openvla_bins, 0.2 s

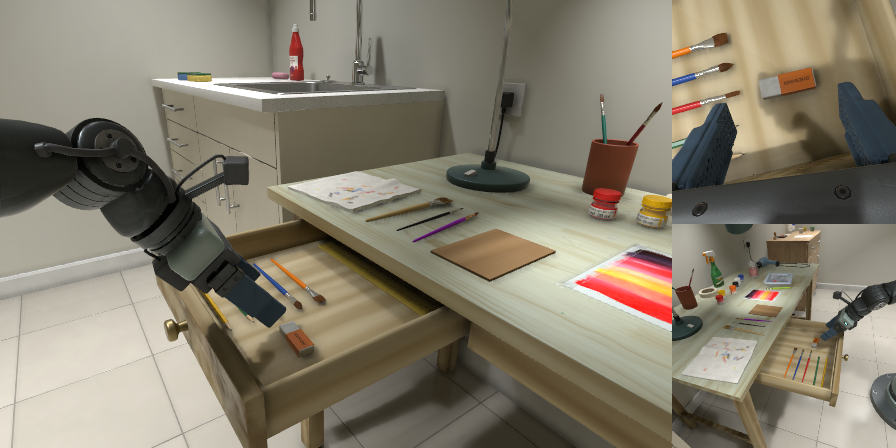R -94 82 486, 55 61 57, 47 33 -82, 80. Camera 345, 1 -93 -37

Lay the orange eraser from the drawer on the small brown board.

140 134 131 124 116 131 216
